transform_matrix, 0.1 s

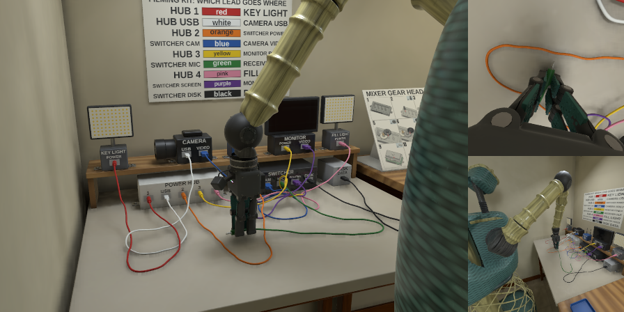R 629 -96 34, 0 0 -100, 94 -35 0, 10. Base. Camera 21 451 431, 73 -63 -26, -65 -76 -1
matrix: 0.348 0.937 0.001 0.629 0.937 -0.348 0.001 -0.096 0.001 0.001 -1.000 0.034; gripper: 0.010
base: 0.000 0.000 0.000

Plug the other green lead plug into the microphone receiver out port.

matrix: 0.348 0.937 -0.001 0.629 0.937 -0.348 0.000 -0.096 0.000 -0.002 -1.000 0.077; gripper: 0.000
